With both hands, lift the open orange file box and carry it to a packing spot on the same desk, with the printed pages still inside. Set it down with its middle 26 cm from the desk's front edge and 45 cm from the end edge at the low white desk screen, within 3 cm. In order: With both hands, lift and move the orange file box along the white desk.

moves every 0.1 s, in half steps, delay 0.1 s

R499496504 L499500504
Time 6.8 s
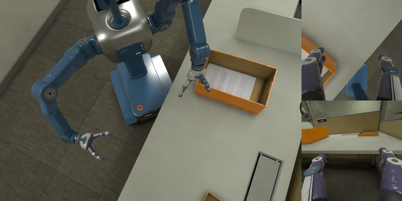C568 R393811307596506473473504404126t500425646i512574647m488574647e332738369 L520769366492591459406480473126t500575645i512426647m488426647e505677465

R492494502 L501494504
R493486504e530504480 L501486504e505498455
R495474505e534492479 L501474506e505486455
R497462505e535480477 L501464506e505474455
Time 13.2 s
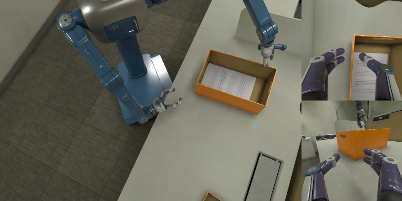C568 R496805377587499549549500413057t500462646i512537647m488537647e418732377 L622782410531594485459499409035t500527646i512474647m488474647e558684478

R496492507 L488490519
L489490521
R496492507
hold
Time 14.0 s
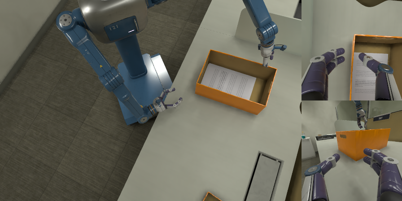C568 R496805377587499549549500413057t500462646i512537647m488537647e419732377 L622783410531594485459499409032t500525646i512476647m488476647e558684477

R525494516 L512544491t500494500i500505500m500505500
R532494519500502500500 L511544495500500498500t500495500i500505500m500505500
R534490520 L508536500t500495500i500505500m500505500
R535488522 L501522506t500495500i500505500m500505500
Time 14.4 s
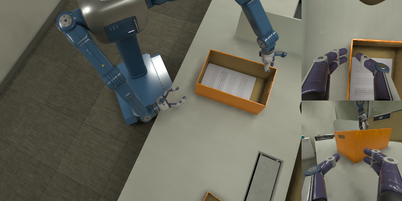C568 R502805379588499548548500412057t500462646i512537647m488537647e421733379 L626793406532594485459500409019t500518646i512482647m488482647e557686461

R532490521500502498500 L498510509t500495500i500505500m500505500
R525490518 Lt500495500i500505500m500505500
R518490514 Lt500495500i500505500m500505500
R509490512 Lt500495500i500505500m500505500
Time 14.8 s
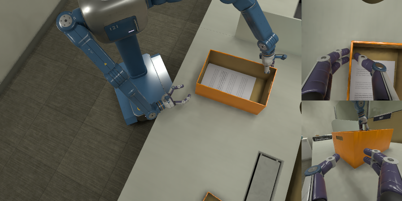C568 R509805381588499548548500412057t500462646i512537647m488537647e423735383 L627797406532593485459499409008t500512646i512487647m488487647e557689456

L491492513t500495500i500505500m500502500
R496490509 Lt500495500i500506500m500499500
R496490507 Lt500497498i500502499m500503499
Lt500492496i500506497m500508497
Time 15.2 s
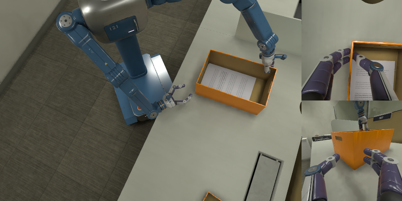C568 R511805382588499547547500412057t500462646i512537647m488537647e424736384 L627797406532593485459499409002t500508647i512490648m488489647e557689456

Lt500488493i500510495m500511496
Lt500487493i500510495
Li500510495
L488490511
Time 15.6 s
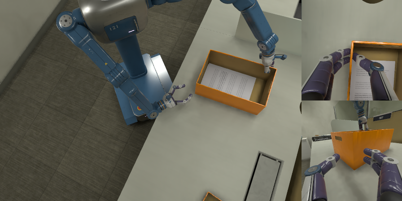C568 R511805382588499547547500412057t500462646i512537647m488537647e424736384 L627797406532593485459499409000t500508645i512491646m488491646e557689456

L476490512502498500500
L460492512502496500500m500510496
L437492512
L424492511500494500500
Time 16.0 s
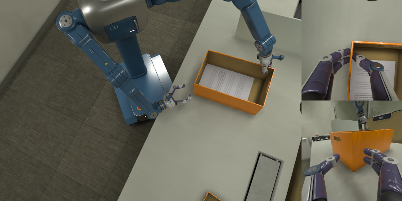C568 R511805382588499547547500412057t500462646i512537647m488537647e424736384 L623797406532594486460500408000t500507645i512491646m488491646e557687457

L429492512
L445494512500496500500
L466494513
hold
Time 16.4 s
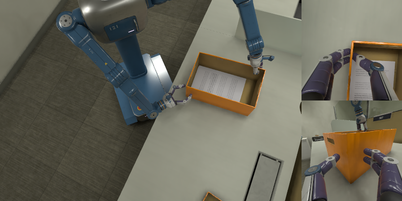C568 R511805382588499547547500412057t500462646i512537647m488537647e424736384 L612797405533593486463500407000t500507645i512491646m488491646e557684463

hold
hold
R493490512t500505500i500495500m500495500
R491490515
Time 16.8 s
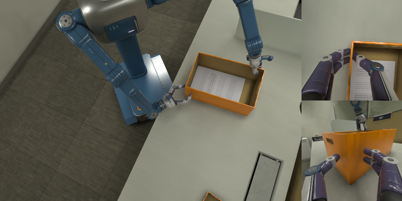C568 R511805382588499547547500412057t500462646i512537647m488537647e424736384 L611797405533594486462500407000t500507645i512491646m488491646e557684464

R493492514500500500500t500505500i500495500m500495500
R495492512t500505500i500495500m500495500
Rt500505500i500494500m500494500
Rt500505500i500494500m500494500
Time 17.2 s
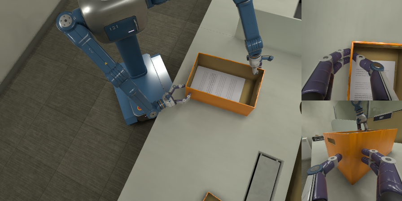C568 R510805383588499547547500412045t500468646i512530647m488530647e425734384 L611797405533594486462500407000t500507645i512491646m488491646e557684464

R496492509t500506500i500494500m500494500
Rt500506500i500494500m500494500
Rt500506500i500494500m500494500
Rt500506500i500494500m500494500
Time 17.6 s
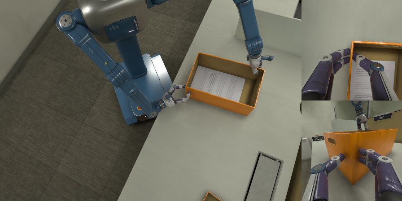C568 R510805383588499547547500412031t500475646i512523647m488523647e425734384 L611797405533594486462500407000t500507645i512491646m488491646e557684464

Rt500506500i500494500m500494500
Rt500506500i500494500m500494500
R496490507t500503499i500498499m500498499 L491492513
R497484505t500506497i500496498m500495498 L488486511
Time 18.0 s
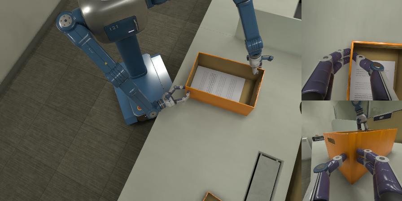C568 R510805383588499547547500412022t500479646i512519647m488519647e425734384 L611797405533594486462500407000t500507645i512491646m488491646e557684464

R499478502t500506497m500496498 L487478507
R493464498t500508498i500495499m500495499 L482466502
R486454493 L477456498
R481448488500502500500 L471450493502500500500
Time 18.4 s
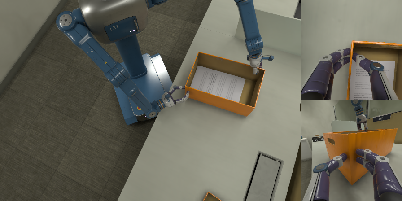C568 R509801381588499547547500412019t500481645i512518646m488518647e425730382 L610793403533593486462500407000t500507645i512491646m488491647e557682465

R478446485 L468448489
R479454489 L468456489
R483466492500500498500 L474466494500502500500
R491478498 L480480503
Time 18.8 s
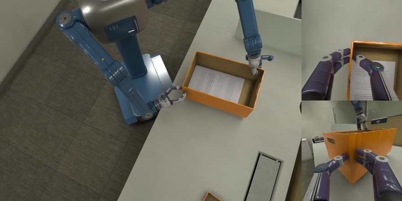C568 R504792378589500546546500411018t500481646i512517647m488517647e426719378 L606785399533593487462501407000t500507645i512491646m488491647e556678466

hold
L491494515
L491494515
R500492506 L489492513
R489486499 L480486503
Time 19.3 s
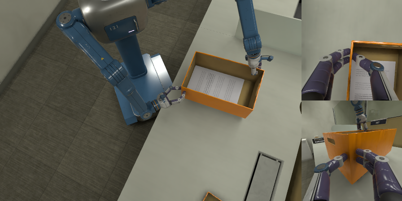C568 R504791377589500546546500411018t500481646i512517647m488517647e426717378 L605784398533593486461500408000t500507645i512491646m488491647e555676466

R480482493500502500500 L469482491500502502500
R469500491500504500500 L461500483500504502500
R464526497500506498500 L457526484500506500500
R478548510 L470548497
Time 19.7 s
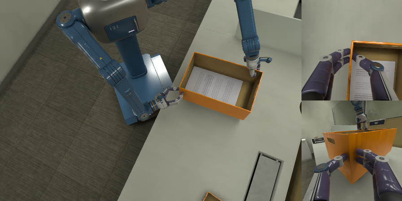C568 R500790375590500544544500410018t500481646i512517647m488517647e424715376 L601783394533593486460500408000t500507645i512491646m488490647e554674462

R495556520 L486558512
R508548523500500500500 L498550523
R510534522 L498536525
R506518517 L495518522500502500500
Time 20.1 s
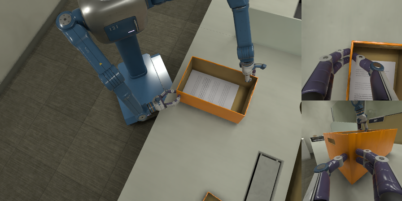C568 R497801376591499542542500409018t500481646i512517647m488517647e421725376 L599794392533593485458500409000t500507645i512491646m488490647e553677453

R503506514 L492506518
R502500510 L490500517
hold
R502496508500500500500
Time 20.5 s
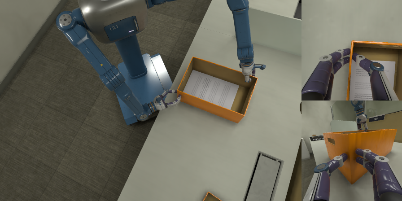C568 R498804377591499542542500409018t500481646i512517647m488517647e421729377 L600797394533593485457500410000t500507645i512491646m488490647e554679453

hold
Rt500506498 Lt500491497i500508497m500508497
Rt500497499i500504500m500504500 L489496513t500497499i500503499m500503499
R500496506t500482501i500519501m500519501 Lt500501500i500499500m500499500
R497496505t500472500i500526501m500526501 L489494513t500503500i500497500m500497500
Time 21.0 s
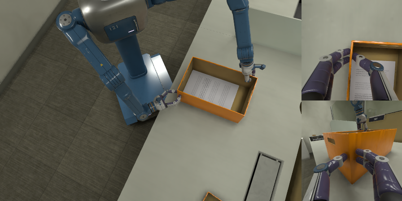C568 R498805377591499542542500409021t500480645i512518646m488518647e421729377 L600797394533593485457500410001t500508645i512490647m488490647e554679453

R492496502t500475500i500525500m500525500 L489488515t500505500i500495500m500495500
R483494498 L486476518t500519499i500483499m500483499
R472494495i500508499 L483462521t500528500i500473500m500474500
R455494487 L475440525t500525500i500477500
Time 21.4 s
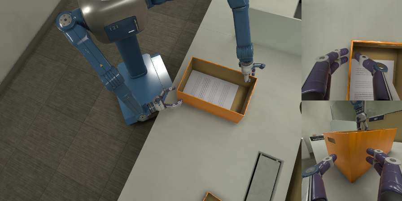C568 R497805377591499542542500409072t500454646i512543647m488544647e420729377 L599795394532593485457500410014t500515646i512484647m488484647e554678455

R441496480 L470424528i500486500
R439494478 L471420530
R441496480 L473426532502498501500
R455496485 L478442528
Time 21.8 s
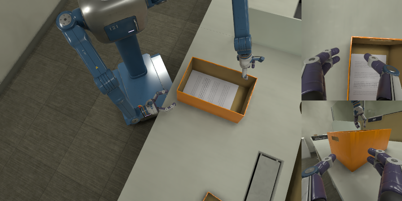C568 R485805372591499542542500409077t500452646i512547647m488546647e414728372 L593780396533593484457500410061t500539646i512462647m488462647e555675470

R466496488 L484456527
R483496496 L491474523
R492496502
hold
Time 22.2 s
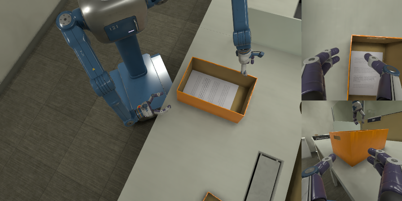C568 R479805369591499542542500409077t500452646i512547647m488546647e410727370 L591773398533593485458500409061t500540645i512461647m488462647e556677480

hold
hold
hold
hold
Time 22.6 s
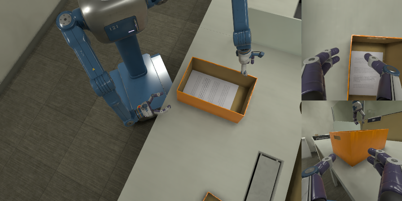C568 R479805369591499542542500409077t500452646i512547647m488546647e410727370 L591773398533593485458500409061t500540645i512461647m488462647e556677480

hold
hold
hold
hold
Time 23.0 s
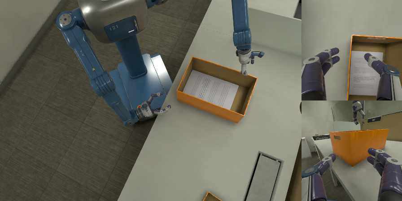C568 R479805369591499542542500409077t500452646i512547647m488546647e410727370 L591773398533593485458500409061t500540645i512461647m488462647e556677480

done
